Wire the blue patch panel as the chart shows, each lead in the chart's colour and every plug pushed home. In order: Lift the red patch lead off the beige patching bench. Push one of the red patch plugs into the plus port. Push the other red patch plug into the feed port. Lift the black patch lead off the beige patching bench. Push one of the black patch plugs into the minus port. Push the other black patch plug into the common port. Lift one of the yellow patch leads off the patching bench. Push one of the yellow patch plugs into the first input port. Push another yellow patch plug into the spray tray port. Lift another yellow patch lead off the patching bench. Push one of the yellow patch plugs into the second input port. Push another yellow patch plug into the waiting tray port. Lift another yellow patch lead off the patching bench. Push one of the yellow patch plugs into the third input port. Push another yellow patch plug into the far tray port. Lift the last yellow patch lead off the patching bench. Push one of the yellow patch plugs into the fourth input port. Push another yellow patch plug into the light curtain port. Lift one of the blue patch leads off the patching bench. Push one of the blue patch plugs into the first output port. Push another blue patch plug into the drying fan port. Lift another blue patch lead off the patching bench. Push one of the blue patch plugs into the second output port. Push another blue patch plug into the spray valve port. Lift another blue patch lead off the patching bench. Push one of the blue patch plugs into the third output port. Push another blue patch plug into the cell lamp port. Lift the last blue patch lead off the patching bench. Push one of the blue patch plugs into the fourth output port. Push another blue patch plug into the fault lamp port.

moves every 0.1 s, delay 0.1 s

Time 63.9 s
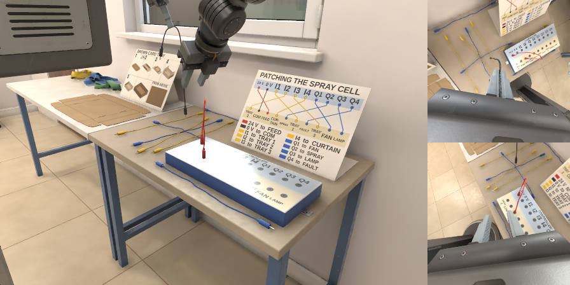C524 R487545441467576556586500550036e559474367 L463516528535593490507487401002e380452520

hold
hold
hold
R504500504500499500500 L504497498499498500500
R509500508500498500500 L509494495497496499500
R518501516500496500500 L517489492495493498500
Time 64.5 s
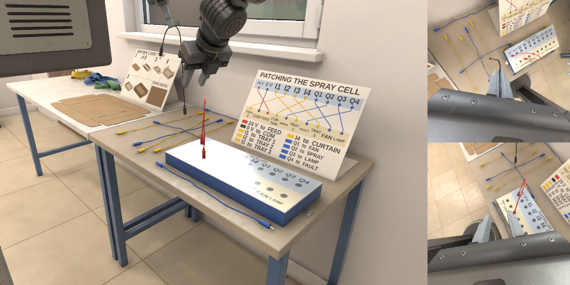C524 R489545442467576555586500552036e559474366 L465515527535593490510485402002e381451520

R525501522500493500500 L524486488493491497500
R532501529500491500500 L531482484491488497500
R537501533500491500500e499497506 L535481481489486496500
R538502535500491500500e496497513 L535482479488485496500
R537504535500490500500e493496520 L534483477488484495500
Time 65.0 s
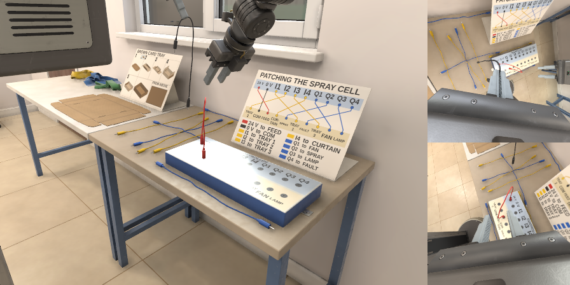C524 R503546455460577550578500562036e559475367 L478507520542589484527471408002e388450519

R533510533500489500500 L531486473488484495500
R529515532501489499500 L530487470488484495500
R520528527500489499500 L528493467488485496500
R510536522500489499500 L526495465488485496500
R498543518500491500500 L524498462488485495500
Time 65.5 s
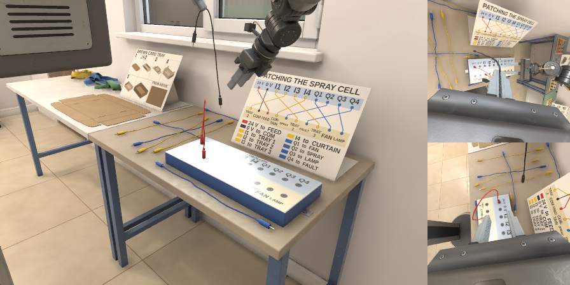C524 R517555471451577541564500577036e554477380 L494501506554582479547451427002e395454519

R489545514500493500500 L521501461488484495500
R483542512500496499500 L516505460488485496500e508514501
R483535511501498499500 L512508460488485496500
R487524509501499499500 L504514464490487496500
R491516506 L497519468492489497500
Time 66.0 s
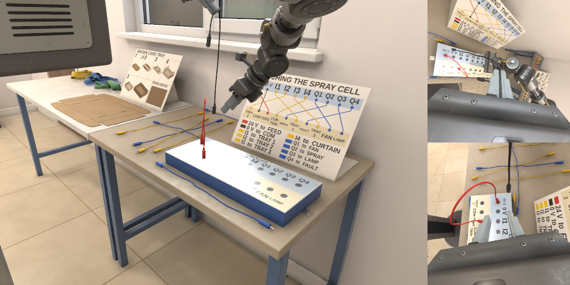C524 R511576478447577536556500583036e543492395 L503505484566572480560433456002e400463519

R495507503 L492520475494493498500
L489519481496495498500
L490515488
L493511493499499500500
L497505496
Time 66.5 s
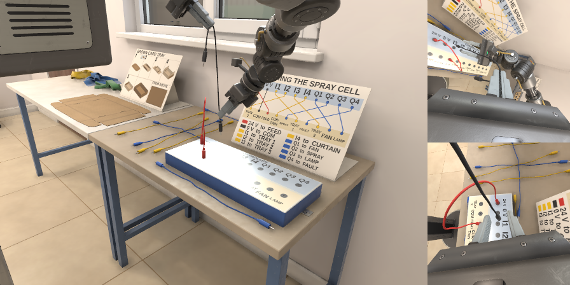C524 R509578479447577536556499583036e542493396 L499513476570569481561429465002e399470521

L499502499
hold
hold
hold
hold
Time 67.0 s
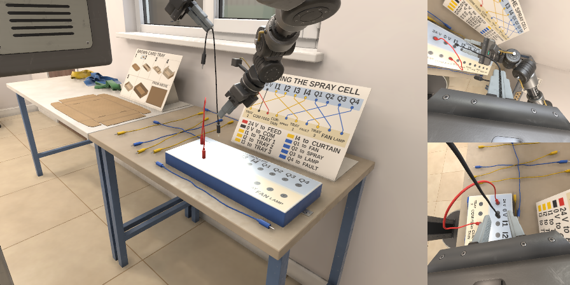C524 R509578479447577536556499583036e542493396 L498514475569570481562429465002e399471521

R500500500
hold
hold
hold
hold
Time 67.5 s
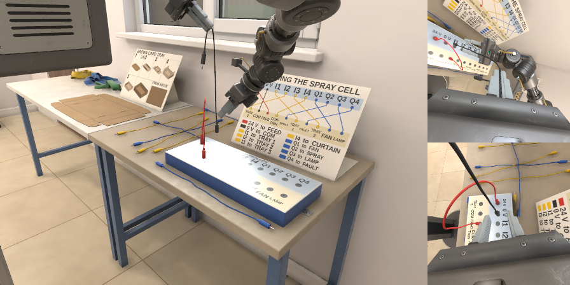C524 R510578479447577536556499583036e542493396 L498514475569570481562429465002e399471521

hold
hold
hold
hold
hold
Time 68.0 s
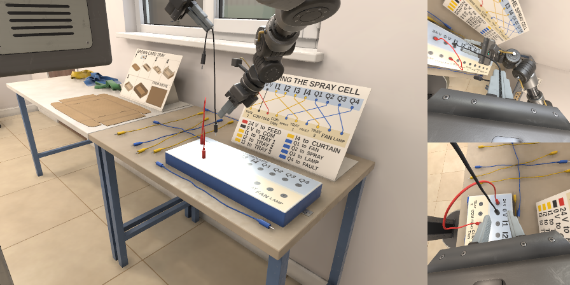C524 R509578479447577536556499583036e542493396 L498514475569570481562429465002e399471521

hold
hold
hold
hold
hold
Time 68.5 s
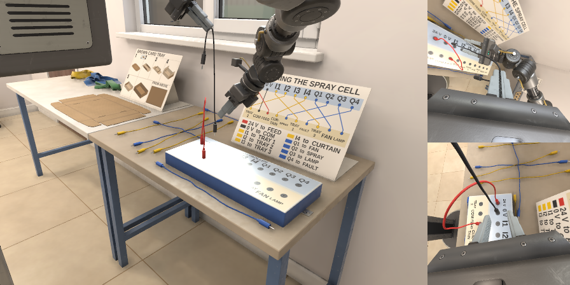C524 R509578479447577536556499583036e542493396 L498514475569570481562429465002e399471521

hold
hold
R499503500500500501500
R497506499
R494511499
R492514501
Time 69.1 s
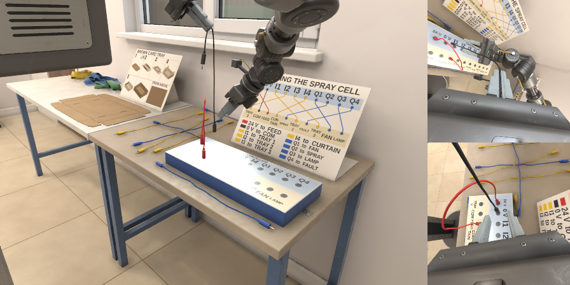C524 R509579479447576536556500583036e541494396 L498514475569570481562429465002e399471521

R490518503500500501500
R488519505
R489517506
R490514505
R494509504
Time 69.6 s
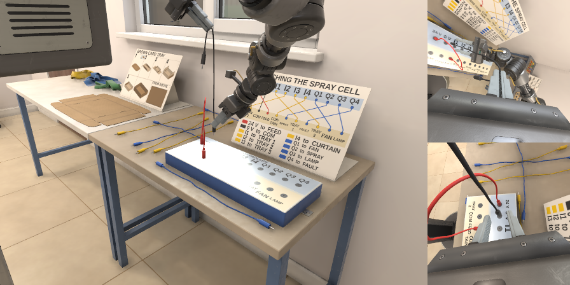C524 R504587480446576536556501583036e537501399 L498514475569570481562429465002e399471521

R495506503
hold
hold
hold
hold
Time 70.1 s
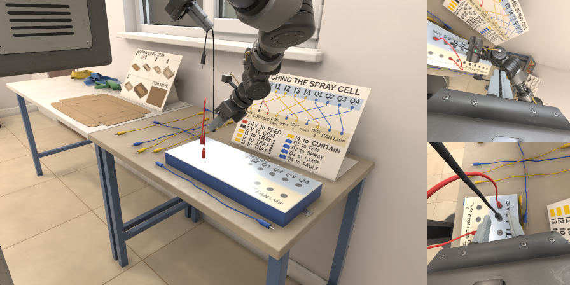C524 R502590482446576536556501583036e534503401 L498514475569570481561429465002e399471521

hold
R500500500500500500464
hold
hold
hold
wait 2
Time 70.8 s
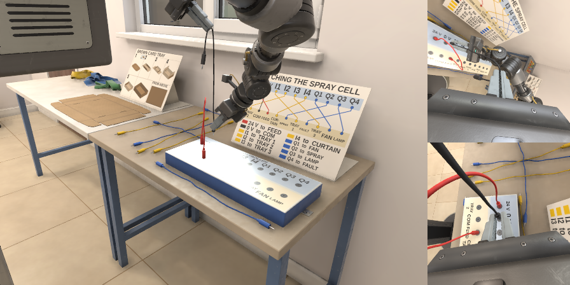C524 R502590482446576536556501583011e534503401 L498514475569570481562429465002e399471521

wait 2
R498502499500500499500 L498503500
R497505499 L497506500
R495511499499500498500 L494512500
R495515499499500498500 L492516500
R495518499499500498500 L489521500
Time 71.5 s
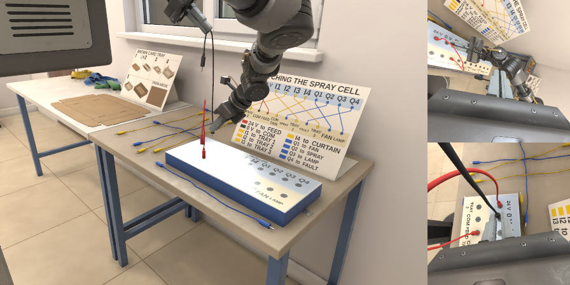C524 R501593481447577536556500583011e532505402 L497517475569570481562429465002e397474521

R496519499 L488525500
R498517500500500499500 L487526500
R499514500 L488525500
R500512500 L489523500
R500511499 L490520500e489510501
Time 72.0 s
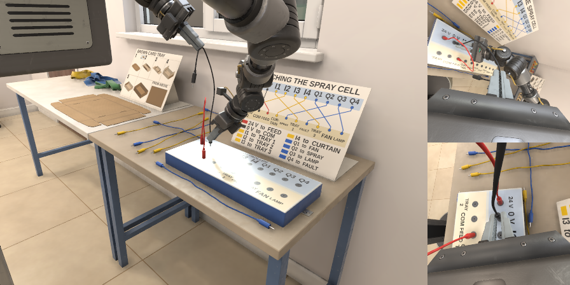C524 R499602481448578535556500583011e528511403 L491529475569570481562429465002e390484522

R500510499 L493514500e493507500
R500510499 L496509500
R500509500 L498505500
R500509500
hold
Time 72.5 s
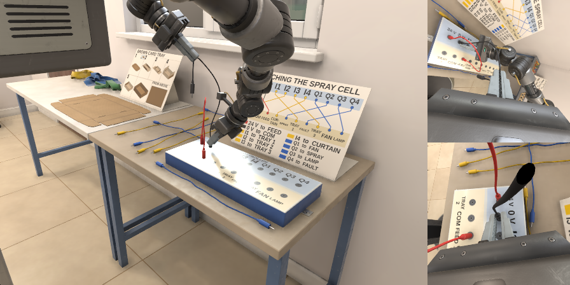C524 R499605481448578536556499583011e526513404 L488535475569570481561429465002e388486522

hold
hold
hold
L501500502
L502501502
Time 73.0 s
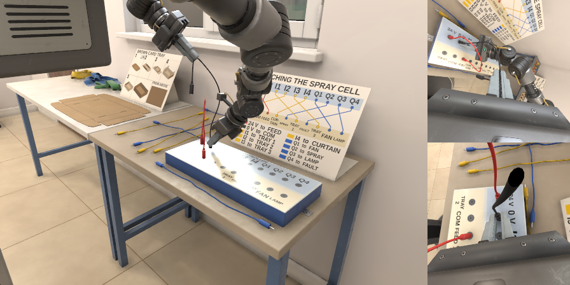C524 R499605481448578536556500583011e526513404 L488535475569570481561429465002e388486522

hold
L501501501
hold
hold
R500503499
